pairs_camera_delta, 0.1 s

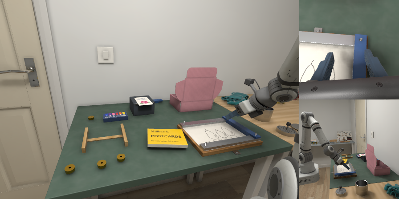R 383 72 691, -26 47 84, 91 -18 38, 56. Camera 376, 4 -93 -35

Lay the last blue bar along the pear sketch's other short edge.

position x=-51 y=-20 z=+8 rotation rx=-0.1 ry=-11.9 rz=-13.5 grip=+6
